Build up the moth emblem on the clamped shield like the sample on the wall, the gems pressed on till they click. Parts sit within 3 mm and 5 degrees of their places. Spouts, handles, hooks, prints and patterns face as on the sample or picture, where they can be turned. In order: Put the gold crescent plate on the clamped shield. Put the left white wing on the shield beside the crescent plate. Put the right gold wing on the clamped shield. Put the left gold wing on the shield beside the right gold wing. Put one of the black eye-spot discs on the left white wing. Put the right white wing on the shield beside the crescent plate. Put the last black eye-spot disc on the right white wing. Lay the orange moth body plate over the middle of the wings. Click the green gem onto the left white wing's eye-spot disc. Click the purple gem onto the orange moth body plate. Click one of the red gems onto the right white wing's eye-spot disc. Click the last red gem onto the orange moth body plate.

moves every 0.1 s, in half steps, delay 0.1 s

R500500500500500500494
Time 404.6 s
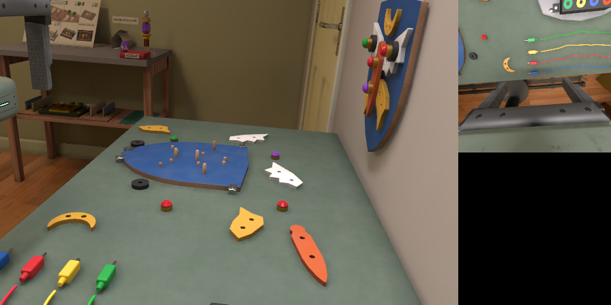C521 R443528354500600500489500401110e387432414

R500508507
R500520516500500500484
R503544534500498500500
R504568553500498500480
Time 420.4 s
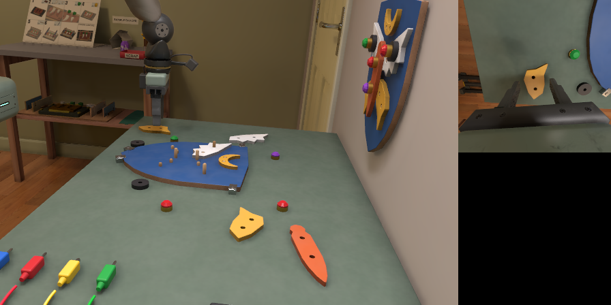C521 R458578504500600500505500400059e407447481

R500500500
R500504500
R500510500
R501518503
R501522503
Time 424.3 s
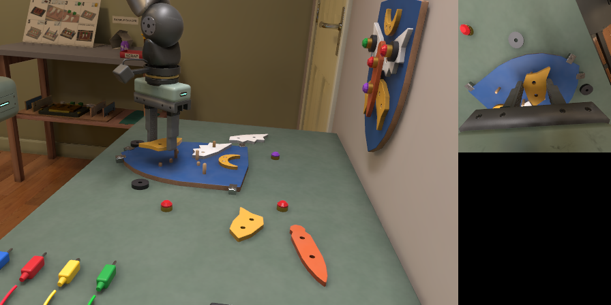C521 R469572441500600500422500563045e413448471

R500504496
hold
hold
R500508500498500499504
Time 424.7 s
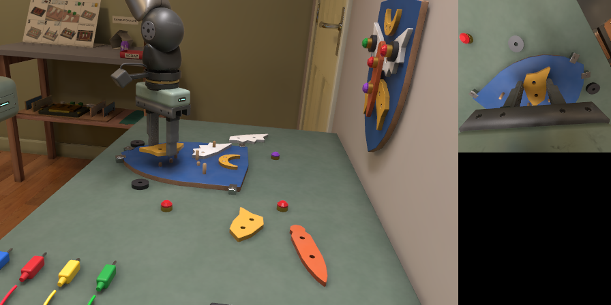C521 R470573440500600500426500567045e415449470

R499516502
R501522503
R502524501500502500500
R500522500
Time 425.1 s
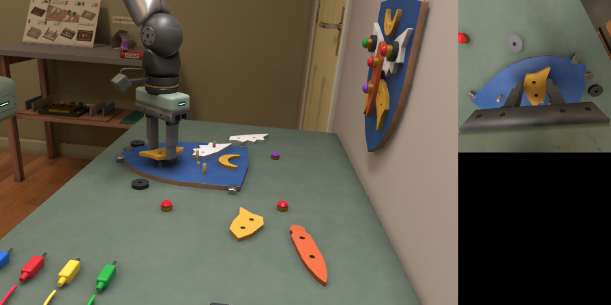C521 R470576440500600499426501567045e416451471

R500516500
R500510500
R500508500
hold
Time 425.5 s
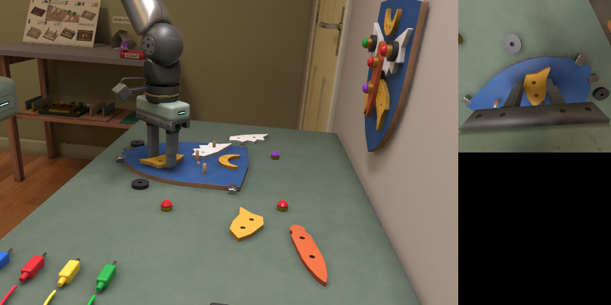C521 R470580440500600500427500568045e418453470

R500502500
hold
hold
R500500500500500500510
R500500500500500500508
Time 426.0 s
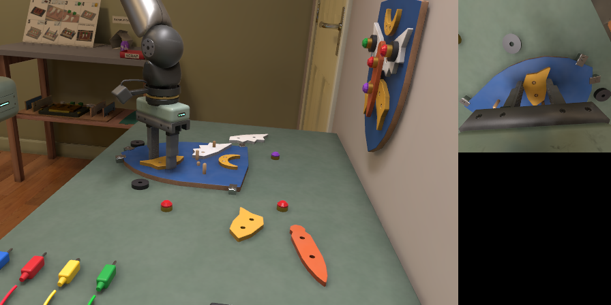C521 R470581440500600500427501568045e418454470

hold
hold
R500498500
R500482500
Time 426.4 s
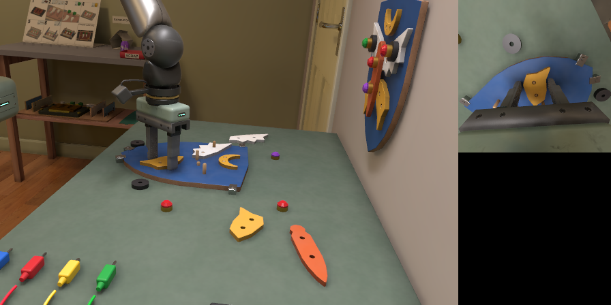C521 R470581440500600500427501568053e418454470

R503466495500498500500
R521458475500496500500
R541460452500492500503
R563476428500488500500
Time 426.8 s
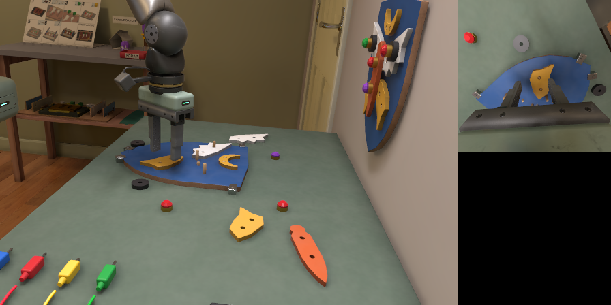C521 R473573437500600500425501566054e416451469

R578492409500486500500
R585502401500486500500
R585502401500484500500
R584500403500484500500
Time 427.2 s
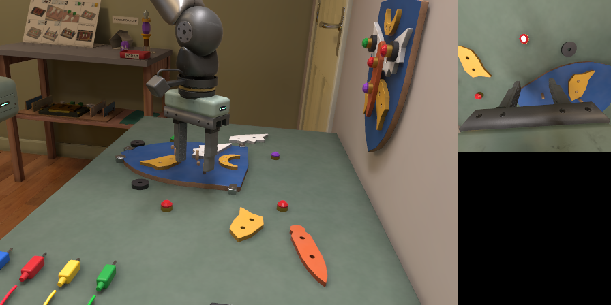C521 R490571417500600500418500558056e425459458

R584502403501484498503
R580508406501486498500
R572516417500488500500
R547526446500492500500
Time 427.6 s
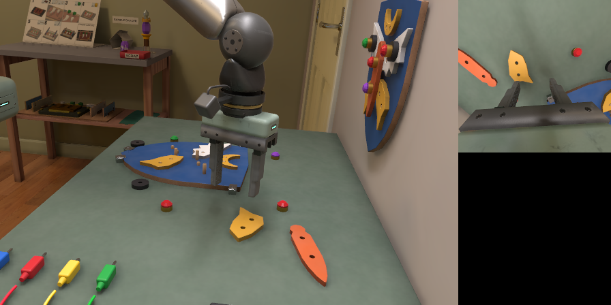C521 R507573396499600500412499548059e435476440

R523530476499496497500
R508520493499498497500
hold
hold
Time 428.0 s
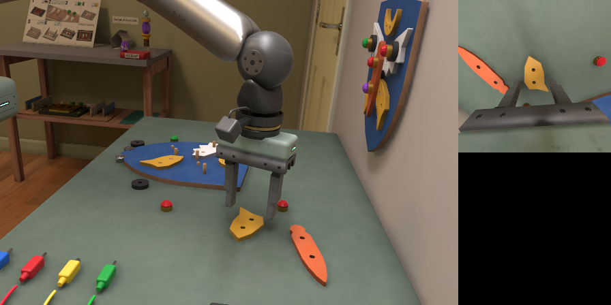C521 R512577391500600500411500545059e438488432

hold
R502508501
R502516501
R502522501
R500524500
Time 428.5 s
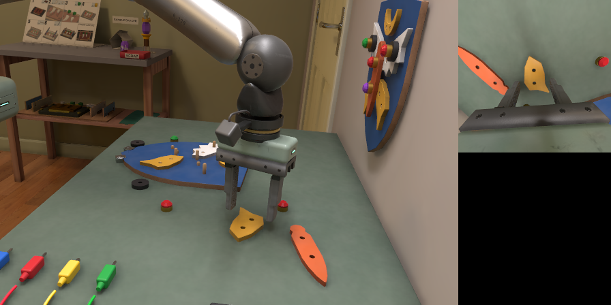C521 R512579391500600500411500545059e438489432

R500518500
R500512500
hold
hold
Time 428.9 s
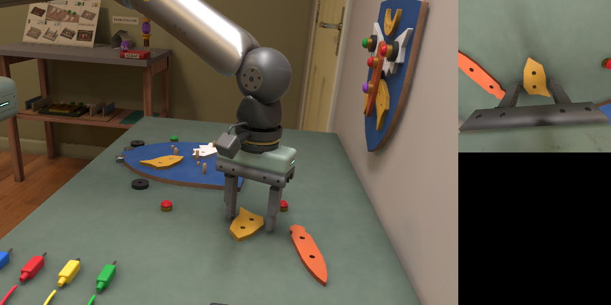C521 R512583391500600500411500545059e438491431

R502500501500498500460
R502500501500498500460
R500500500500500500460
R500500500500500500490
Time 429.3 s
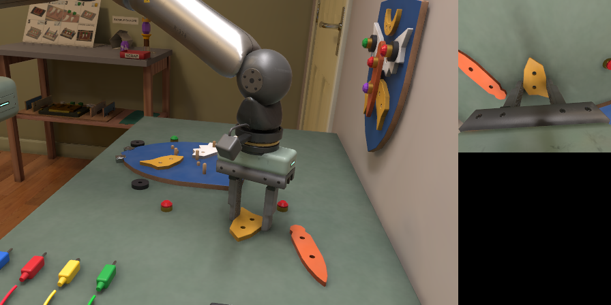C521 R512583391500600500410500545045e438492431

R500500500500500500490
R500500500500500500490
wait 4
R500486500500500500509
R498468503
R490446517500494500500
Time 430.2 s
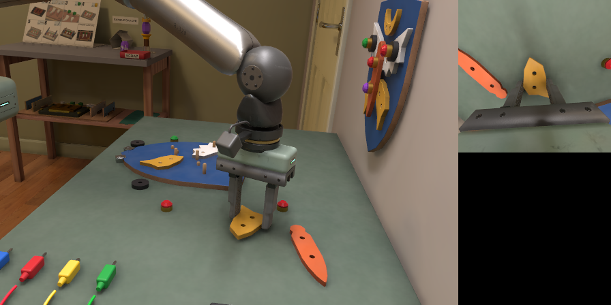C521 R512581391500600500411500545045e438491431

R480438535500486500500
R466452563500476500500e479422560
R452478587500466500500
R444492601499460502500
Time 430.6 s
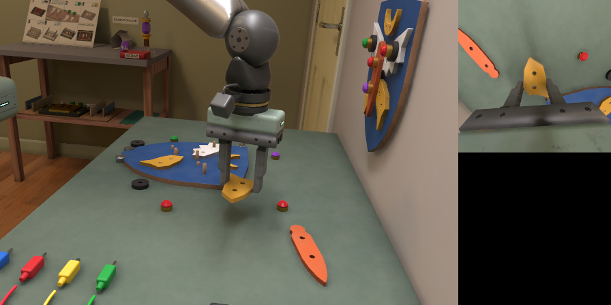C521 R507571401501600500405501532045e435477439

R441496602499460502500
R443500606502460501500
R441500605502460501500
R441500605499460502500
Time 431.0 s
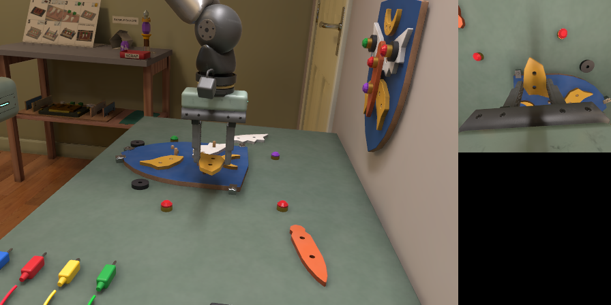C521 R494570424501600500400501501045e427461453

R441500605499460502500
R441500605502460501500
R444500601502460501500
R448502594500462500500
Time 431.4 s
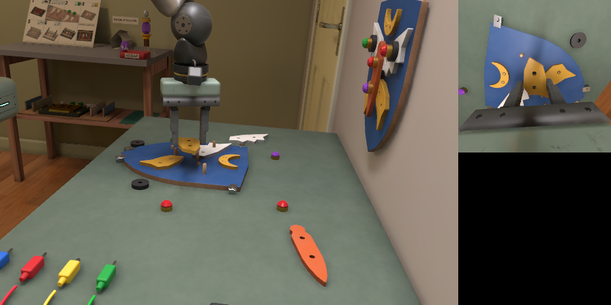C521 R481570447500600500404501471045e418451463

R454508584499468502500
R469512558499478502500
R484516532500488500500
R493512512
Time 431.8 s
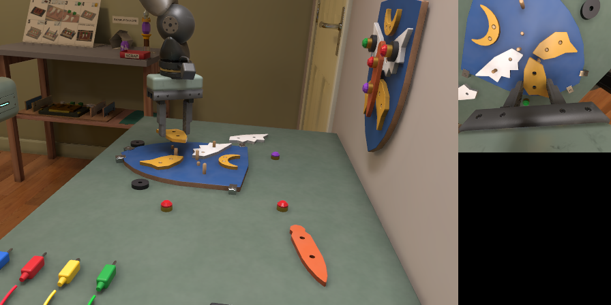C521 R473572463500600499413500451045e412447471

hold
R500500500502500501500
hold
hold
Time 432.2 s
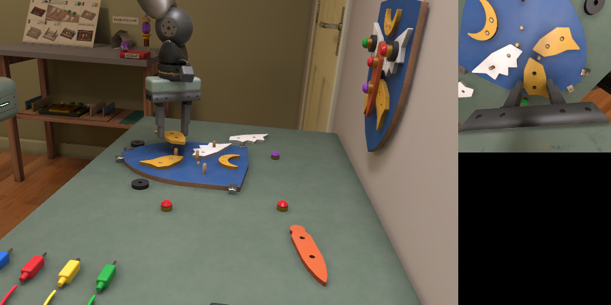C521 R472573464500600500413500451045e412447471

R502508501500498500504
R502516501499496502500
R501522503497496501500
R499524502
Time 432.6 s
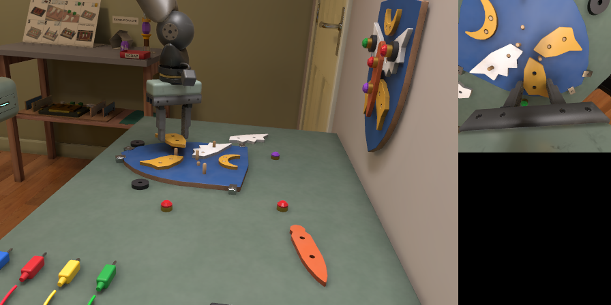C521 R473576464499600500414499449045e413448471

R500520500
R501516498
R500512500
R499510502
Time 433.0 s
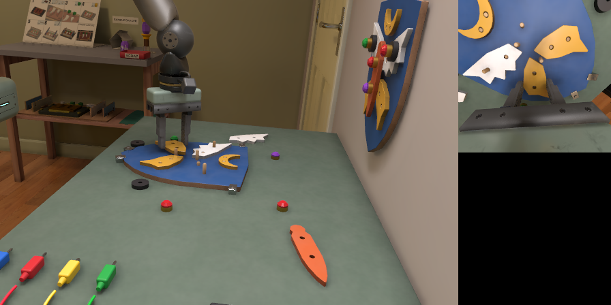C521 R472580464500600499414499449045e415451472

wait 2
R500500500
hold
R500500500502500501510
R500500500500500500508
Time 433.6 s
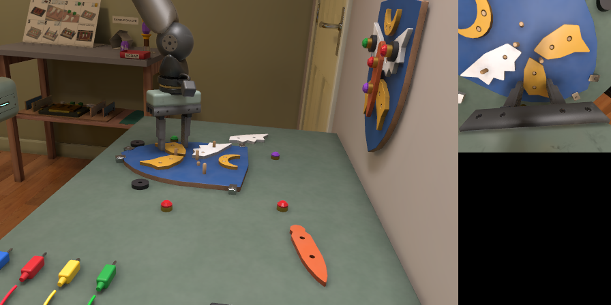C521 R472581464500600499414499448045e416451472

hold
hold
R500498500
R500486500
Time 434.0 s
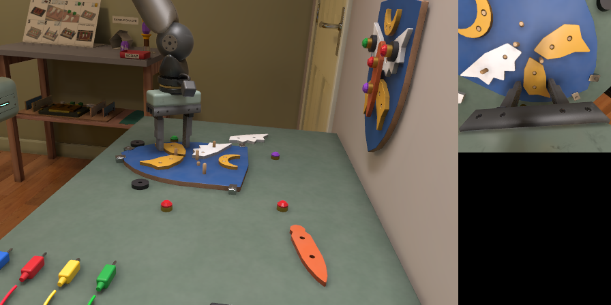C521 R472581464500600499414499449053e416451472

R497474501500498500500
R484462507500490500500
R466458515500482500495
R441470526500470500500
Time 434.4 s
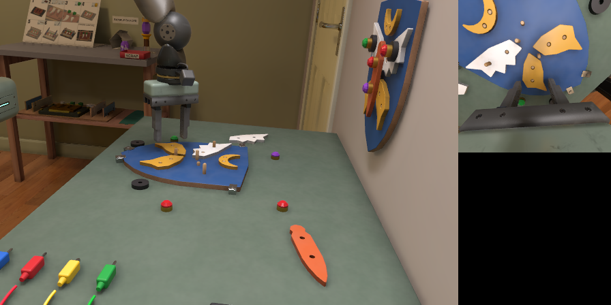C521 R470574465500600499417499444053e413448471

R422490535502462501497
R419510536502460501500
R431522532500466500500
R457526519500478500500
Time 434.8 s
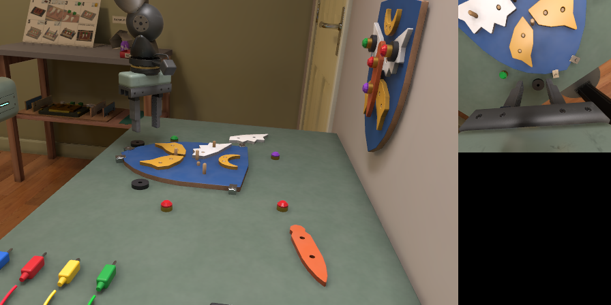C521 R454573472500600500435500424045e404440471

R481526510500490500500
R495518501
hold
hold
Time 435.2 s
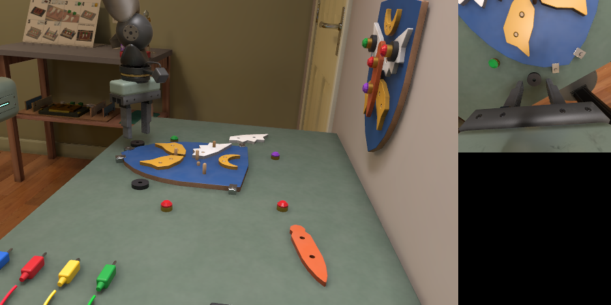C521 R450578474500600500441500419045e404440472

hold
R502508501
R502516501
R502522501
R500522500
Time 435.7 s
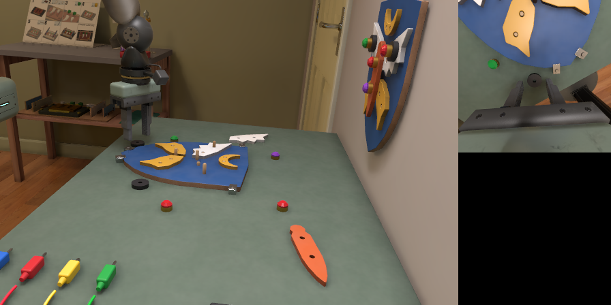C521 R450579474500600500441500419045e406442472

R500518500
R500512500
hold
R500502500502500501500
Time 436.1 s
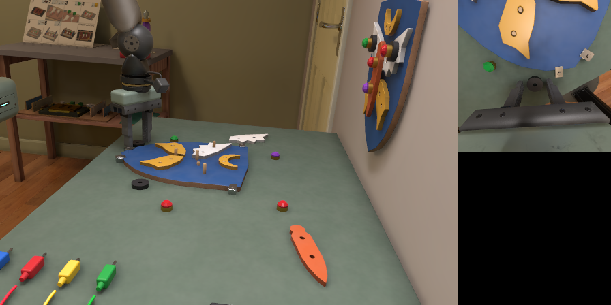C521 R450583474500600500441500419045e408444472

R500500500502500501460
R500500500500500500460
R500500500500500500460
hold
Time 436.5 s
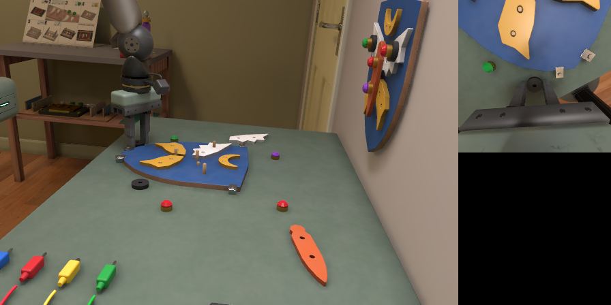C521 R450583474500600500441500419031e409444472

hold
hold
hold
hold
R500484500500500500509
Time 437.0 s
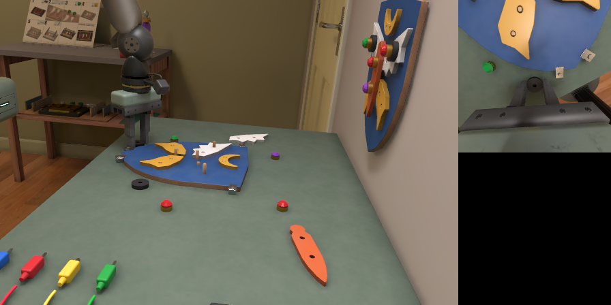C521 R450583474500600500441500419031e409444472

R504464500
R520444498
R542434492
R574450488500500500509
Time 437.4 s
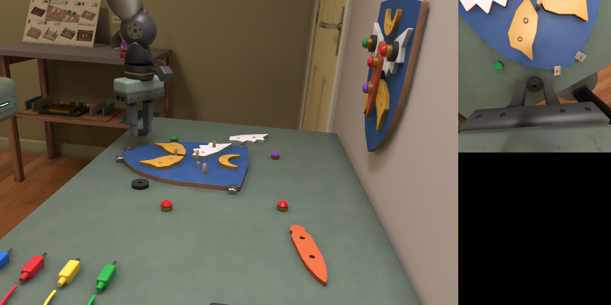C521 R453574474500600500441500419031e405440471

R602476483
R618494480
R619500479
R613504480
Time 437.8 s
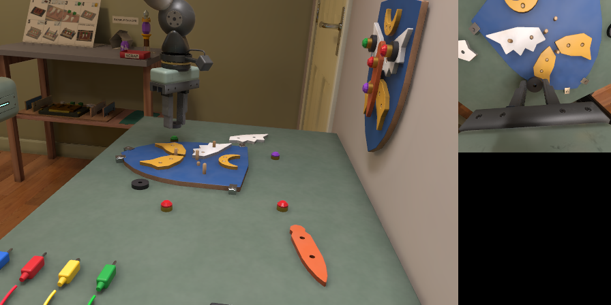C521 R476569470499600500441500419032e410445469

R602506483
R572512488
R541518494
R517512498
